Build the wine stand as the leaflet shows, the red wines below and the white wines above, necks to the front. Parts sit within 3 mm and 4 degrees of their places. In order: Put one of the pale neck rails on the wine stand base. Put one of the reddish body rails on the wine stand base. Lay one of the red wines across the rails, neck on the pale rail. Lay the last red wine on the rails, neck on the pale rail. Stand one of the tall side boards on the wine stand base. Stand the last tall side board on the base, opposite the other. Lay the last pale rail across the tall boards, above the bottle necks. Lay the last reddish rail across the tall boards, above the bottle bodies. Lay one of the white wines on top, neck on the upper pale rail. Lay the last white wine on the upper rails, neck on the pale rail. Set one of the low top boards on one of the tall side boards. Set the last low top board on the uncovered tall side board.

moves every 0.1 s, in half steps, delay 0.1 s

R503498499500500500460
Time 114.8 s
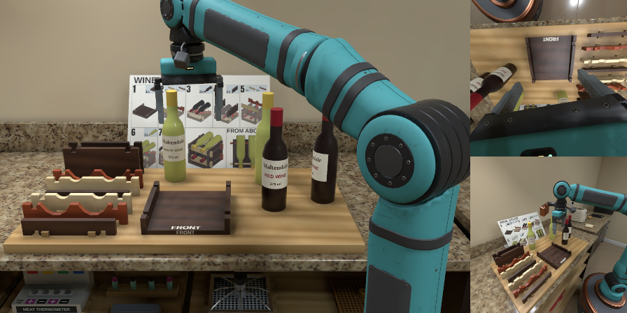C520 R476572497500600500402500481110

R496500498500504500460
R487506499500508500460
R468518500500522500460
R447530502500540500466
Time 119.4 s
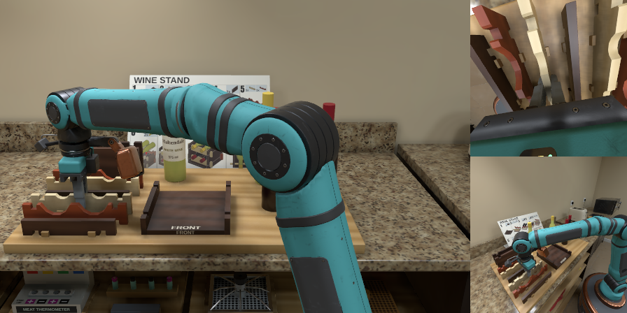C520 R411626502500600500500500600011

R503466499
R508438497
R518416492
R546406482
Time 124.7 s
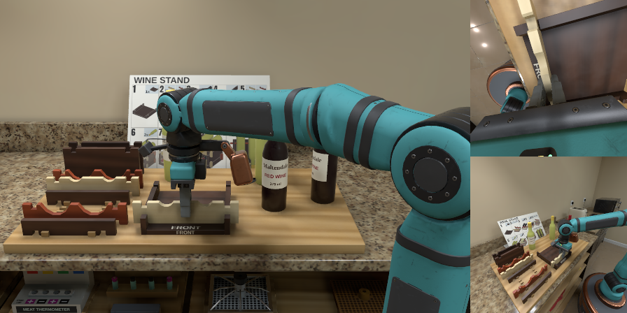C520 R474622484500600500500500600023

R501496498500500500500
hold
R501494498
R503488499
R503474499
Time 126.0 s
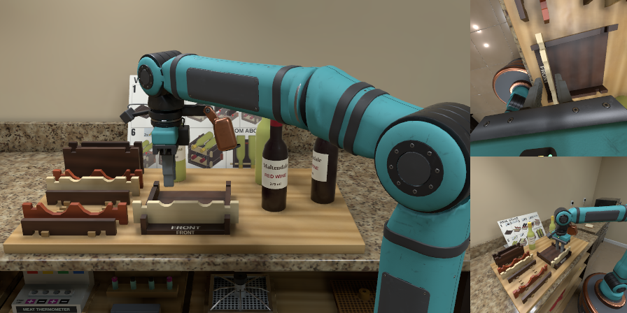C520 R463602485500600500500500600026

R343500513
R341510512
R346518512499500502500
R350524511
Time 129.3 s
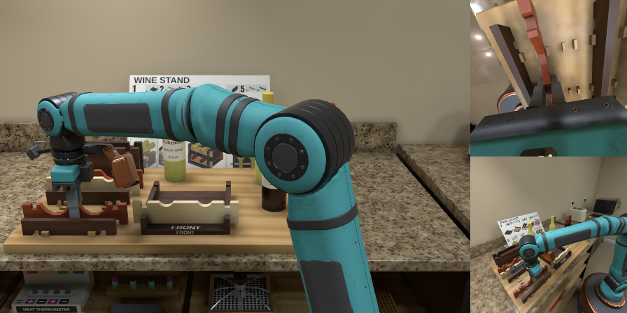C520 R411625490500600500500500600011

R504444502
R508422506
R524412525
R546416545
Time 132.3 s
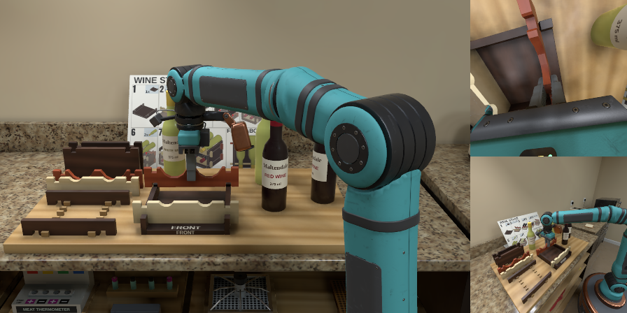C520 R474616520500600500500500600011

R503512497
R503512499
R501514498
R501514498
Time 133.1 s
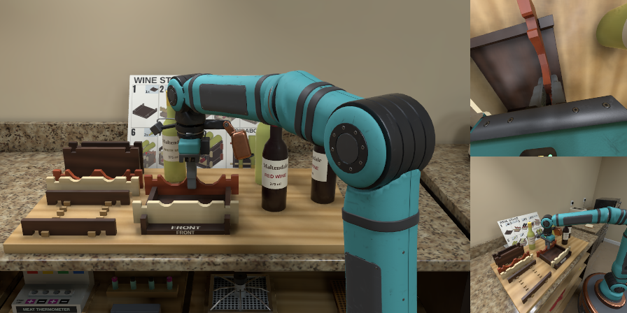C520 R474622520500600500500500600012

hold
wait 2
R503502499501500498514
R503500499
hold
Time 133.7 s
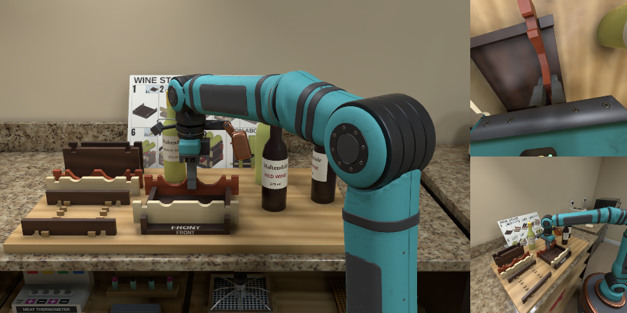C520 R474622520500600500500500600022

hold
R501496498500500500500
R501494498
R501486498
R503472499
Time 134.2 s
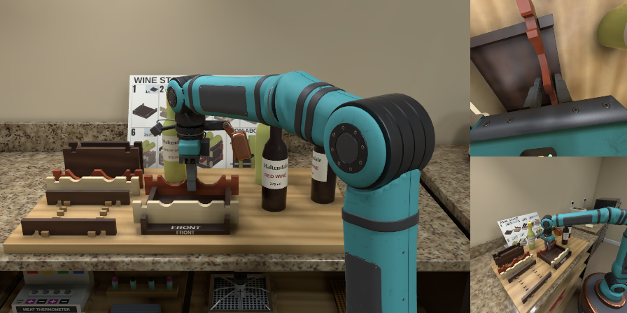C520 R474622520500600500500500600026

R503442499
R504410500
R510378506
R518356514
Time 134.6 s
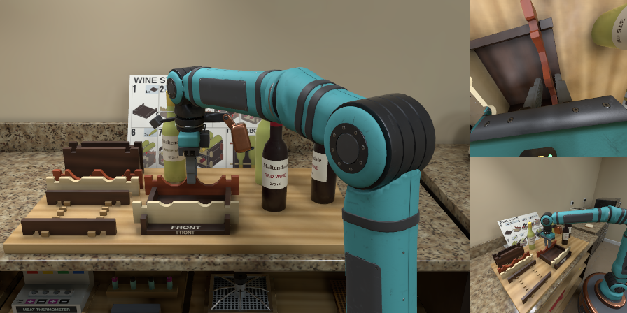C520 R474615520500600500500500600026

R532348526
R547348539500500500540
R563354548497500503540
R577362556494500504540
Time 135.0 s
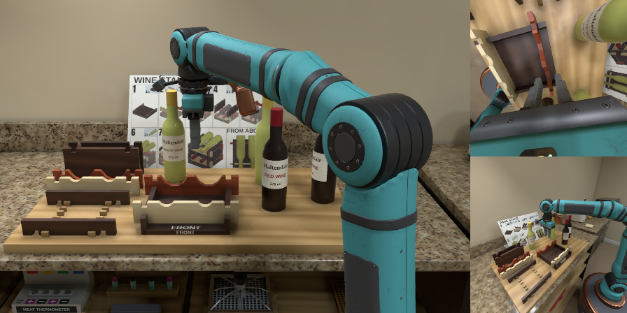C520 R478593524500600500500500600034

R591372557492502508529
R603384560493502512500
R616396559496504516500
R626408557496504520500
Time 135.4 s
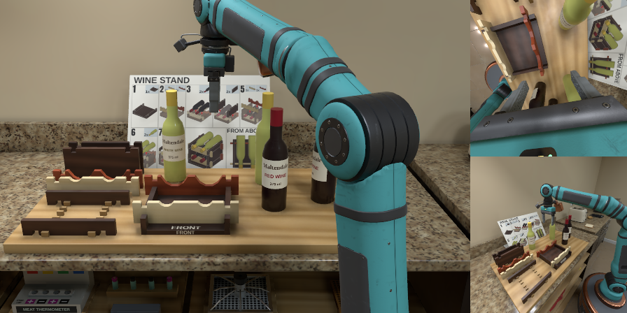C520 R490572533497600497500503600084

R636422552501504524500
R644436545506504528500
R650452534510504532500
R655466523511504535500
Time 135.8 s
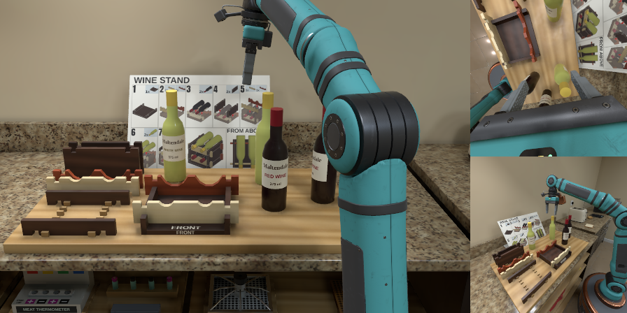C520 R510559542484599496502504600084

R658484511511502537500
R656500500508500538500
R653518486503498540500
R648532473499496539500
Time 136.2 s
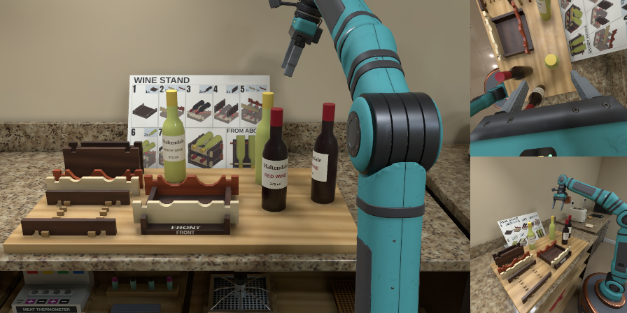C520 R534555545465594501503499600084

R641548457495494539500
R633562447491494537500
R617576436489496537500
R603590428492498536500
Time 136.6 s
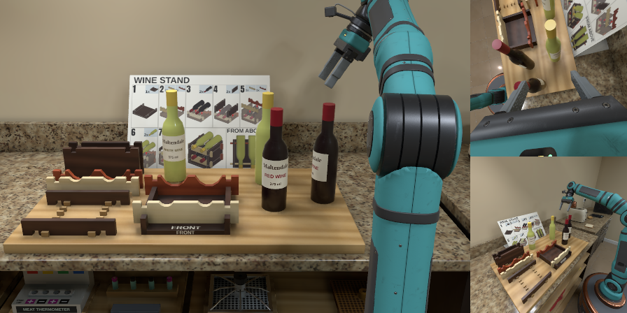C520 R557562540445583499500502600084

R580604423497500533500
R556616423501500529500
R519616432505502524500
R490612446508502518500
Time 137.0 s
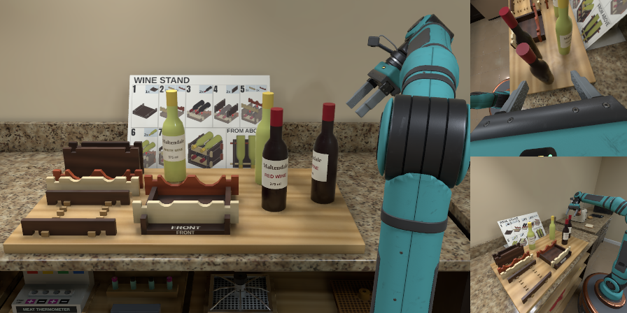C520 R572578529430571496499504600084

R465594464508504512500
R455574477506502507500
R460548488
R468530493
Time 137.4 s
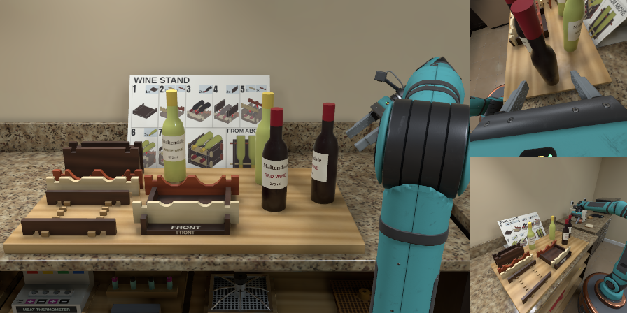C520 R569594522423564500500500600084

hold
R490504498
hold
hold
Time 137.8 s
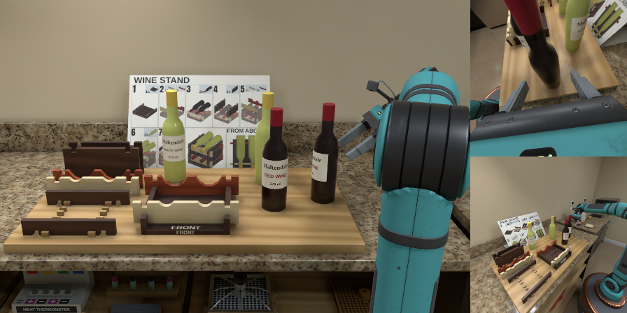C520 R565598522423564500500500600084

hold
R499498497
hold
R495498496
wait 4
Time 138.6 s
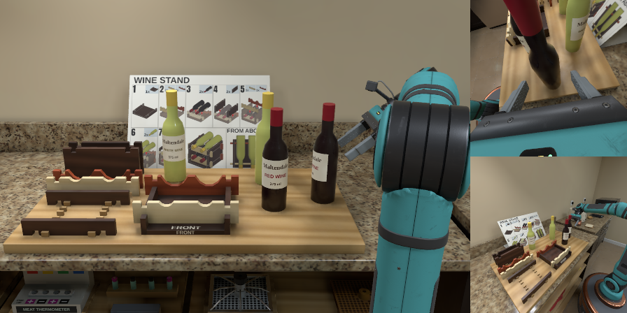C520 R565598522423564500500500600084

R490504498
R480510496
R463524495
R448536496501500498500
R439546496
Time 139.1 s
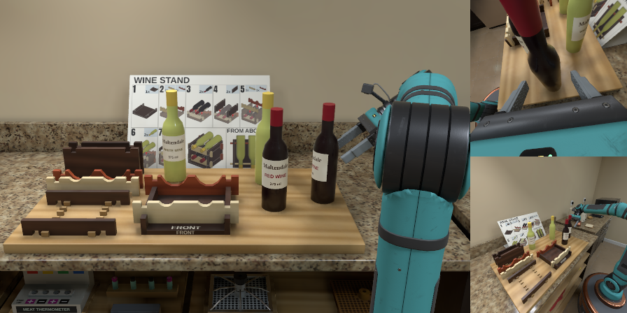C520 R562601521423564500500500600084

R438546498
R451538497
R466526499
R481514499
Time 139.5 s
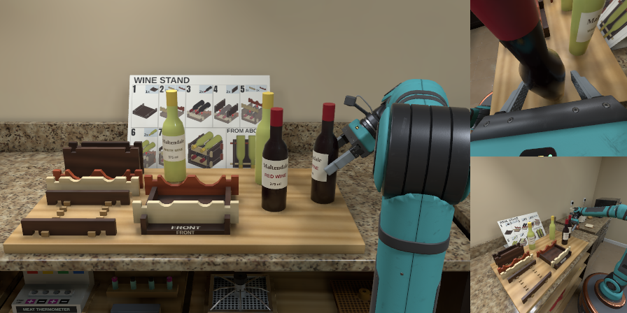C520 R553608521424564500500500600084

R490506498500500500460
R497500497500500500460
R499498497500500500460
R499498497500500500490
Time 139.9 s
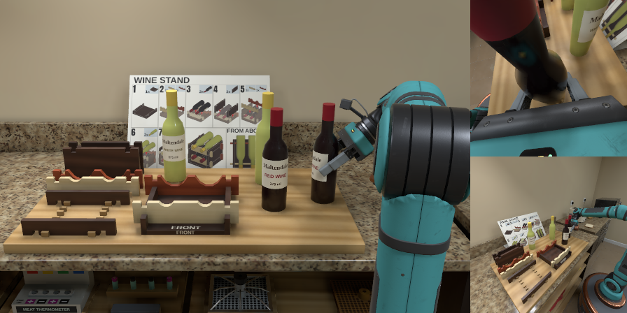C520 R551609521424564500500500600059

R499496497500500500490
R501486498500500500490
R500470496
R500442489500498494500
R499420471503494488500
R496412438505486478500
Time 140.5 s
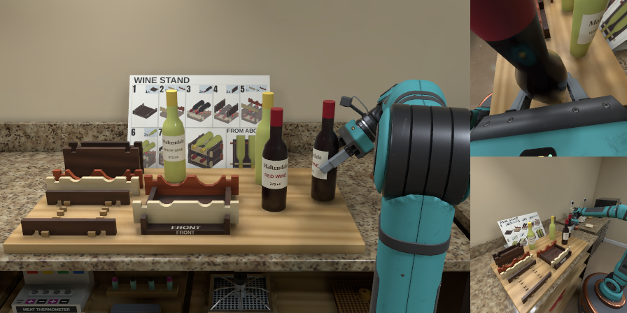C520 R551607521424565500500500600059

R489420402505480472500
R477442367508472464500
R468462348512468460500
R456484341517464455500
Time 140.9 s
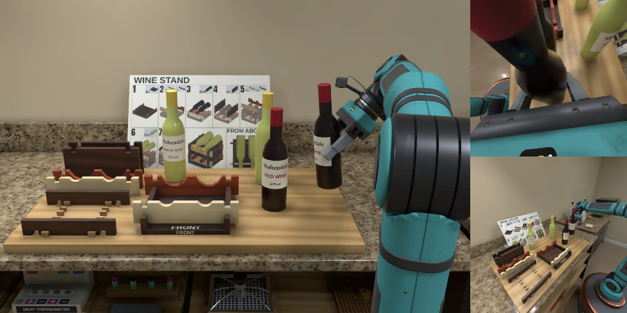C520 R550595509434575495491498600059

R445498345519462454500
R439506364521462455500
R436510387522462457500
R434510410522464462500
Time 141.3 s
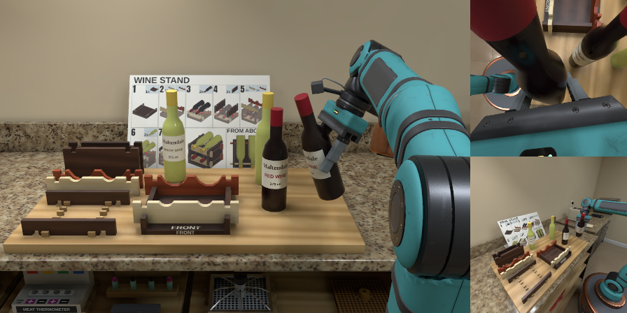C520 R542594485456590492470494595059

R431510432523464466500
R428510449522466468500
R427508461523466471500
R423508477525466471500
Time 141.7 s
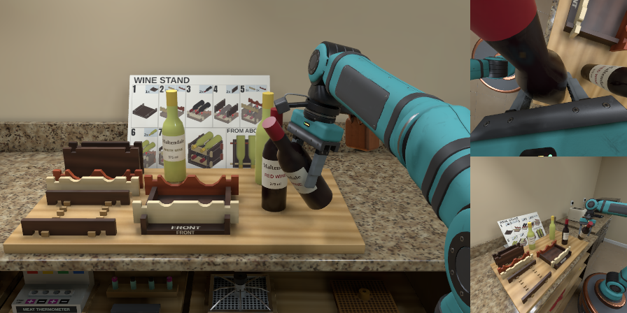C520 R531597473477597497450491586059

R417506487526464474500
R411506500526462474500
R401506515529460473500
R389506532531456472500
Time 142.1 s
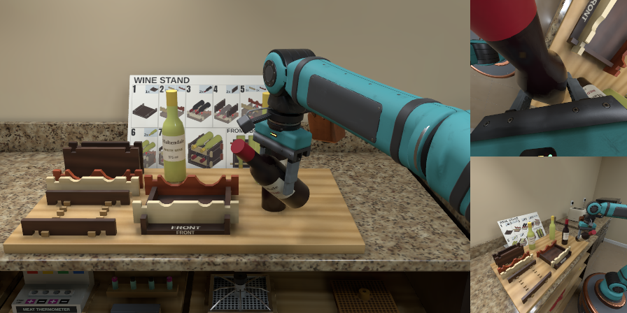C520 R519599470493599508433489573059

R376504553536454471500
R368504573537452472500
R364502588539450475500
R365502602538452477500
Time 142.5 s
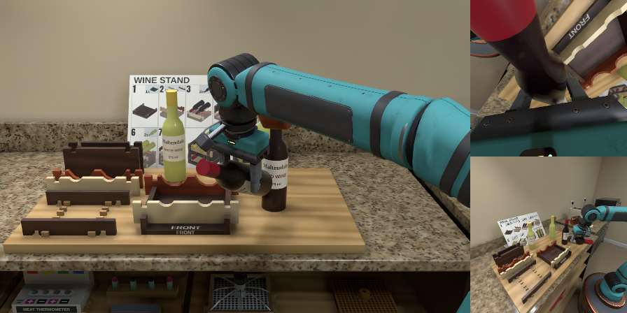C520 R501600477505596526416490553059

R369502612536452480500
R375504619536454482500
R386510617535456484500
R398514611532460485500
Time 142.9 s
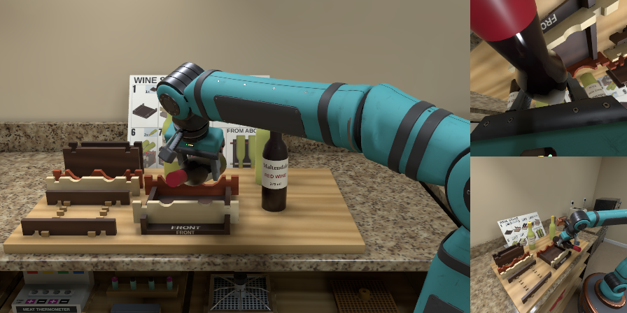C520 R479601494507588546404494527059

R420524593529464488500
R445534570524470490500
R469538543518478494500
R489532521
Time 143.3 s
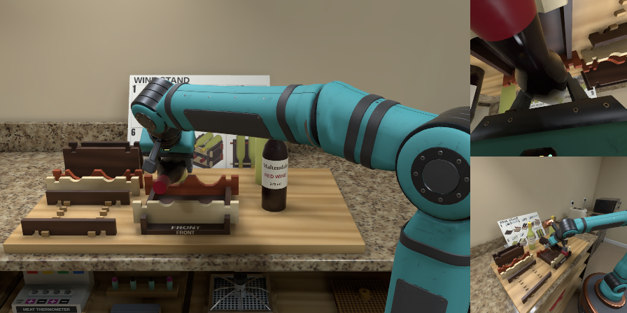C520 R464605510502579561400499505059

R499522508
R505510504
hold
hold
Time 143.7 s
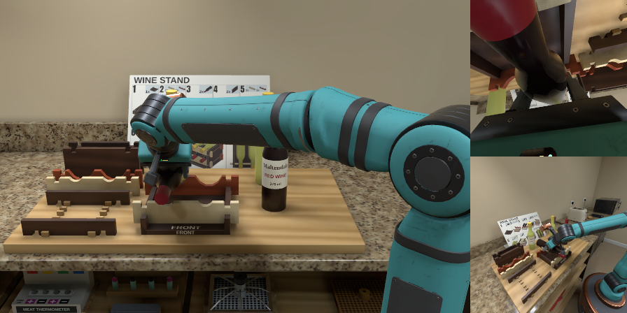C520 R462610512500577564400500500059

hold
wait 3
R505494498
hold
hold
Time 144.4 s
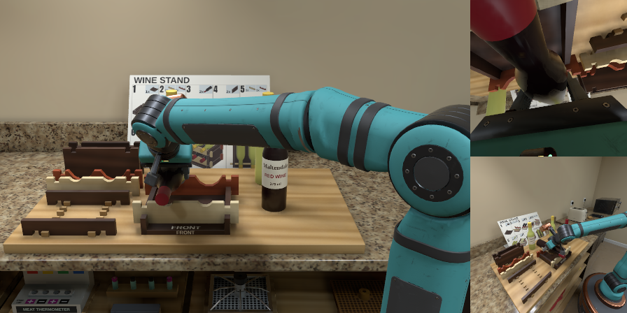C520 R463611513500577564400500500059

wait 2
R503500499
R504510500503500499500
R504520500
R503524499
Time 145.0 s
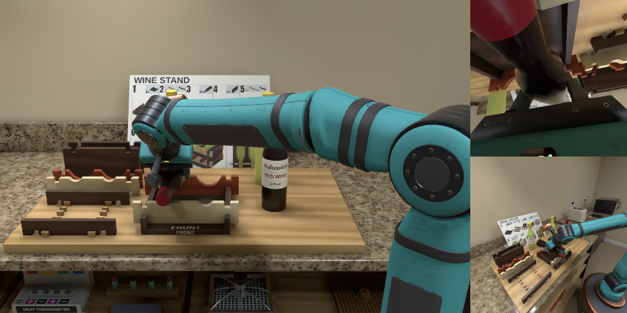C520 R463612513500577564400500500059

R503520499
R501516498500500500500
hold
R503500497
